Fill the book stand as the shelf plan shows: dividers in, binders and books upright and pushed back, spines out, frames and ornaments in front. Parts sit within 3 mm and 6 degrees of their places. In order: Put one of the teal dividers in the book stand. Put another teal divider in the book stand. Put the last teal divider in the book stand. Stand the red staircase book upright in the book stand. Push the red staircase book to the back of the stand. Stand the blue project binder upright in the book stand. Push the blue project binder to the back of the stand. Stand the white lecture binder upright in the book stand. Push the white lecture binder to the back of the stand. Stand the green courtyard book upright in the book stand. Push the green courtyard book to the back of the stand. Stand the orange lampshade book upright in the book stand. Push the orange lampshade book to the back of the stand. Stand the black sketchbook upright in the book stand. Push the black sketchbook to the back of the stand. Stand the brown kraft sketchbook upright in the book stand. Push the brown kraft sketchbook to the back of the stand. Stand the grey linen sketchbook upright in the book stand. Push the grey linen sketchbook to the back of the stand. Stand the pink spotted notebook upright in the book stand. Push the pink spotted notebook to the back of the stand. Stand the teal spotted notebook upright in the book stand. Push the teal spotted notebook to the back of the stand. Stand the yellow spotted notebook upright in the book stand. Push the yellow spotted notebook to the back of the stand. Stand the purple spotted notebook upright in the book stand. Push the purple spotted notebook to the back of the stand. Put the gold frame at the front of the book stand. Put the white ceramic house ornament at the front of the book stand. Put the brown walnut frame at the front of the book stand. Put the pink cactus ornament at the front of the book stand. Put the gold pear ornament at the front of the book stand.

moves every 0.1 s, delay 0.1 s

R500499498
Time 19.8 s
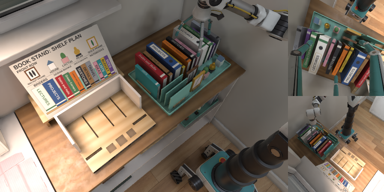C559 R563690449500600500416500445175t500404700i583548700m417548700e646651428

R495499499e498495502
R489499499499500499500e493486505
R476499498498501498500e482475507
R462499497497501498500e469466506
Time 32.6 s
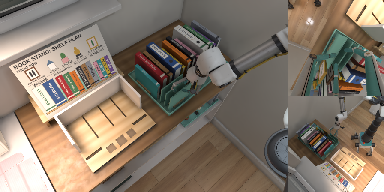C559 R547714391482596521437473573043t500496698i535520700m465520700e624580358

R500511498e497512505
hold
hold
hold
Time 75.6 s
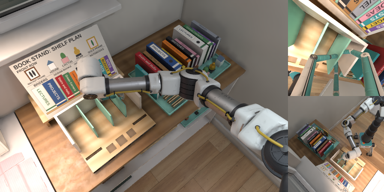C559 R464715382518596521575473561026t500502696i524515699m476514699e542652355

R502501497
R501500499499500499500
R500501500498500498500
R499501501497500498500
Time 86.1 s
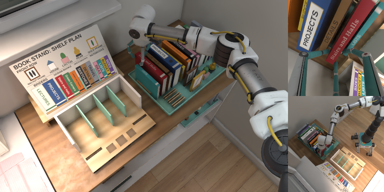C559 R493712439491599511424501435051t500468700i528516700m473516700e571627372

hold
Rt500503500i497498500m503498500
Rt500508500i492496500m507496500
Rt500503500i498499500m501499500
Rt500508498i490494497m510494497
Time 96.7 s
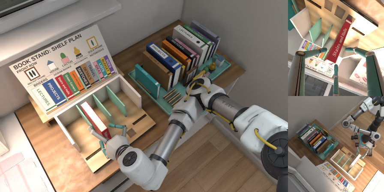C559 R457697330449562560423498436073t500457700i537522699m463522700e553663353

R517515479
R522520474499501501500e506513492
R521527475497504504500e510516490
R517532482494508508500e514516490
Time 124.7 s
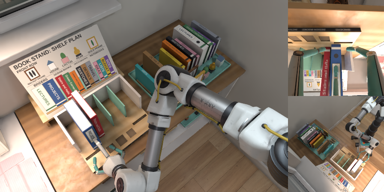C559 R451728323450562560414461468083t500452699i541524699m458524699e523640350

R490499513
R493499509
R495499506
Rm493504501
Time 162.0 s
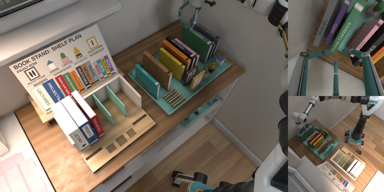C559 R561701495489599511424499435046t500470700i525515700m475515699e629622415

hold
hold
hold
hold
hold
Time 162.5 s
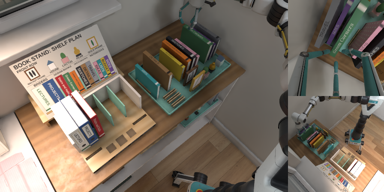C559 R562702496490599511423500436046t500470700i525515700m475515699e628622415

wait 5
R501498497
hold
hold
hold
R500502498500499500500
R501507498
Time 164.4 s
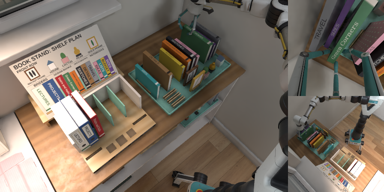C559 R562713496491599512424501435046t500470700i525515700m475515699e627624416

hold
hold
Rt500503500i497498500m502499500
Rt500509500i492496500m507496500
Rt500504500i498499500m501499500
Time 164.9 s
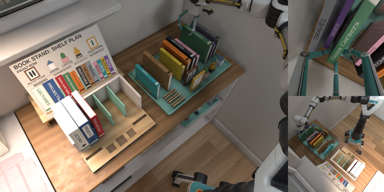C559 R562714496491599512424501435042t500472700i524514700m476514699e627624416

Rt500509497i489493496m511494497
Rt500521492i474484489m526485489
Rt500533486i461476480m539477480
Rt500536485i470476483m529477484
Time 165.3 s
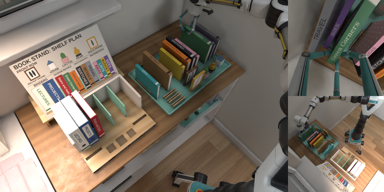C559 R562714496491599512424501435020t500476698i507511696m493511695e627624416

Rt500540484i479475487m519475489
Rt500536487i480473487m518474489
Rt500536486i481472486m517473488
Rt500537486m517472488
Ri482471487m516472488
Ri483471487m515472488
Rt500538485i484471487m514472488
Ri485471487m513471489
R501497498i486470488m512471489
Ri487470488m511471490
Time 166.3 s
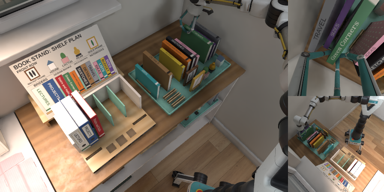C559 R562714496490599512424500435017t500475698i504509695m495509695e627624416

Ri488470489m510471490
Ri489470488m509471490
Rt500540484i490470489m508470490
Ri491470489m507470490
hold
R501493497
R501486497i492470489m506471491
R501476497501500500500
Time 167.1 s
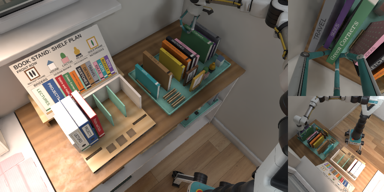C559 R562714496490599512424500435016t500474698i505508696m495508695e627624416

R501465498
R501458498502500501500
R501453497502500501500
R502450497503500502500
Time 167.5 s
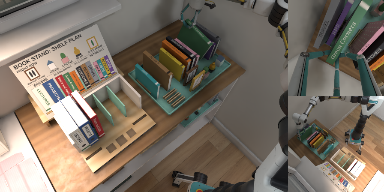C559 R562701496489598514424501435016t500474699i505507696m495507695e631622415

R502445496505500503500
R503440495508500506500
R503434494512500509500
R505430493514500511500
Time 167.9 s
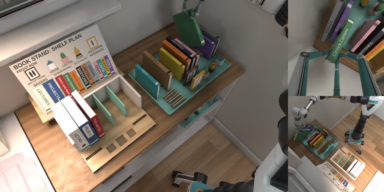C559 R562685496484597520424501435016t500474699i505507696m495507695e636622414

R505429493515500512500
R499432487513500511500
R489439477508500507500
R477450465504499504500
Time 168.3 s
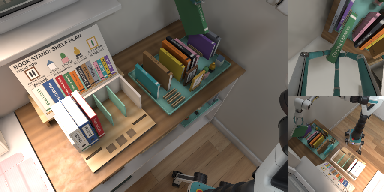C559 R562662494472589535423501436016t500474699i506507696m495507695e648623409

R468462454t500542483i490471489m504472492
R464473447501500501500
R462479444
R461484442
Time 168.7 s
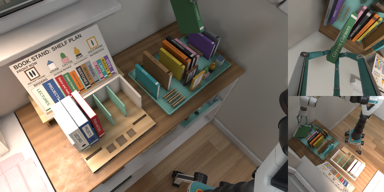C559 R549649477469587538423501436016t500474698i505507696m495507696e647621410

R461486442501499501500
R461489441
R462489441
R462490441
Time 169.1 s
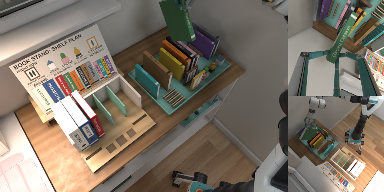C559 R537646460468587538424501435016t500474698i505507696m495507696e643620412

R461491441501500501500
R461491441
R462491441501500501500
R462492441501500501500
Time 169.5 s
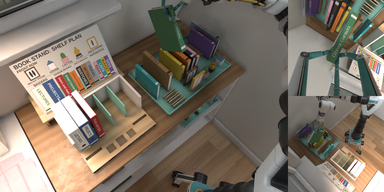C559 R523644440468586539424501435016t500474698i505507696m495507696e632618415

R462493441502500502500
R462493440e461481502
R463494440502500502500e460475500
R463493441503500502500e459476499
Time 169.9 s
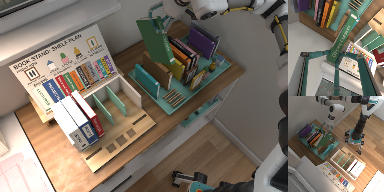C559 R510643421466585541424501436016t500474698i505507696m495507696e617616417

R463496440503500503500e454483497
R462498440504500503500e449488495
R462498440504500504500t500543482i491471490m504472492e446488491
R462499440504500504500e445489488
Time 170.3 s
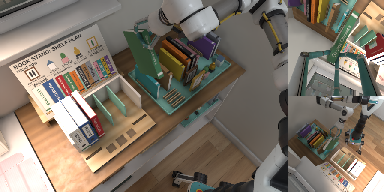C559 R496643401464582544423501436016t500474698i505507696m495507696e599608415

R462500441505500505500e443491484
R462502441506500505500e441493480
R462504440506500505500e441492476
R462505440507500506500e444484471
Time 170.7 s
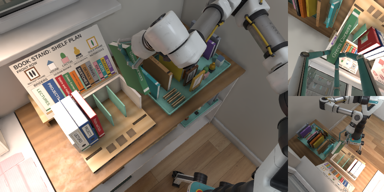C559 R482644381460578549423500436016t500474698i505507696m495507696e578604409

R462506440507500506500e447475465
R463507442508500507500e449474460
R464510443508499507500e451475455
R467512449507499506500e457480457
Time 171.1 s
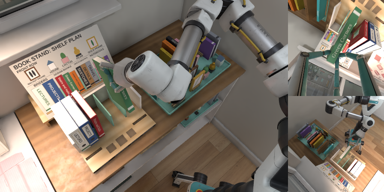C559 R468646362455570555423500436016t500474698i505507696m495507696e557596397

R472513457506499505500e463489461
R480512468505500504500e472499472
R488511478e481505482
R493509487502500502500e488506489
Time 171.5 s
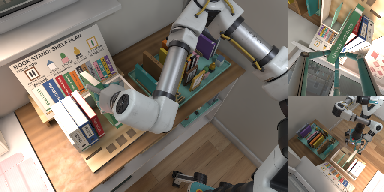C559 R458652348451564560423500436016t500474698i505507696m495507696e541592381

R497507492501499502500
R499503495
hold
hold
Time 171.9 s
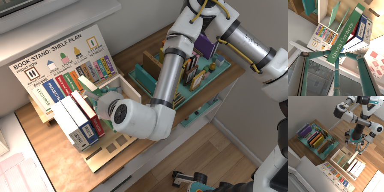C559 R456654346450563560423500436016t500474698i505507696m495507696e540593380

R501497497501500500500
hold
hold
hold
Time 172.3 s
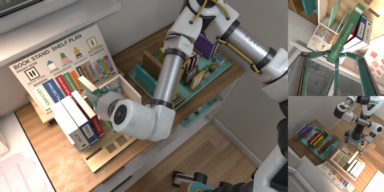C559 R456655346450563560423500436016t500474698i505507696m495507696e540593379

hold
R502497498
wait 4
R501498499
hold
hold
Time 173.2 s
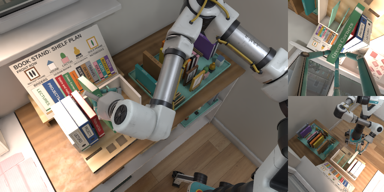C559 R456655346450563560423500436016t500474698i505507696m495507696e540593379

hold
hold
R502502497501500501500
R503509497
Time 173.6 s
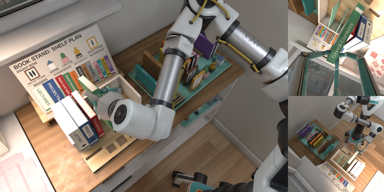C559 R456655346450563560423500436016t500474698i505507696m495507696e540593379

R503521497
R502532497
R500540496t500540486i471479482m528480482e492523500
R498544495e490525497
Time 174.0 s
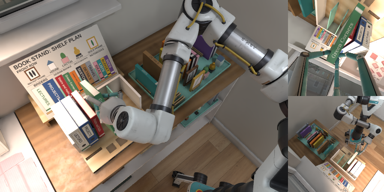C559 R457665346450562560423500436016t500474698i504508696m495508696e537600379

R496545493e489525495
R496544493t500537486i473476482m526476482e489526494
R497537494e491522494
R499529496e495517499
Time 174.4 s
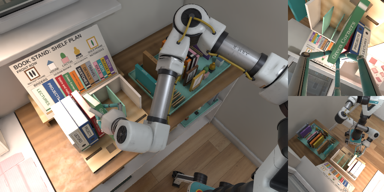C559 R455680344450562560423500436017t500476698i504509696m496510696e534606377

R500521497e497513501
R502515497e498510501
R505509493i473475482m525475482
R509505488500499501500
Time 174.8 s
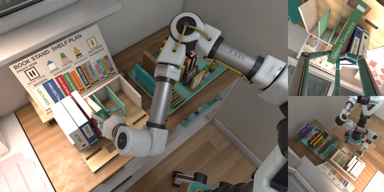C559 R455688344450562560423500436017t500476698i504509696m496509696e532612376

R515506481
R519509476
R523512471i474474482m525474482e490511487
R524516469e488512483
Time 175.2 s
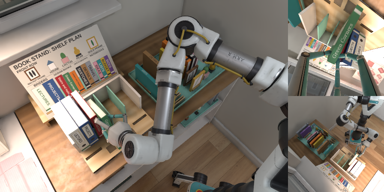C559 R461690336448562560424499435017t500476698i504509696m496509696e530615373

R524518470e488515482
R522519473e489515482
R518517478500500500500e491509485
R513513484i473478482m526478483e493503487
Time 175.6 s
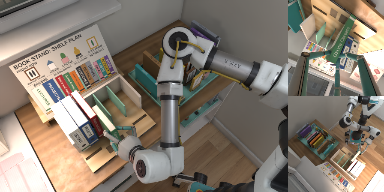C559 R468695328448561560424499435016t500476698i504509696m497509695e527618368

R508509491e496499493
hold
hold
hold
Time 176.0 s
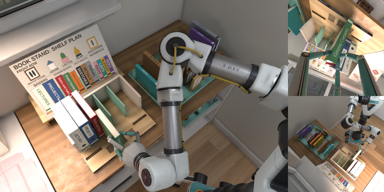C559 R471698325448561560424499436017t500476698i504510696m497510695e524619364

hold
Rt500505498i500498498m499499498
Rt500485500i510506499m491505499
Rt500484501i509504498m492504498
Rt500481501i510505499m491505498
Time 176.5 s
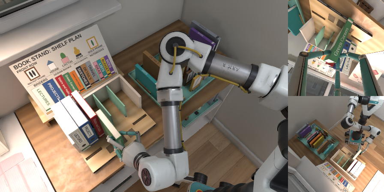C559 R470698325449561560424499436034t500464698i511514694m490513694e524618364

R500500499i518507503m482506503
Rt500498500i521508504m479507504
Ri516505504m483505504
Rt500503501i508501502m490503503
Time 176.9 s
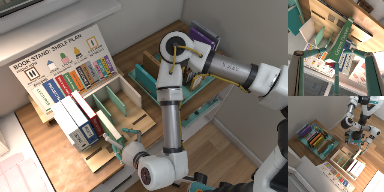C559 R470698325448561560424499435066t500456699i531521698m471520697e524618364

Rm495501502
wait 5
R501500499
hold
hold
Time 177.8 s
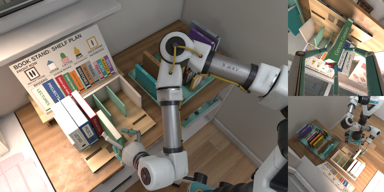C559 R470699325448561560424499435072t500458700i536521699m464522699e524619364

hold
R504502494
R509505488e495497489
R517511478e490496478
R522516472500501500500e489509476
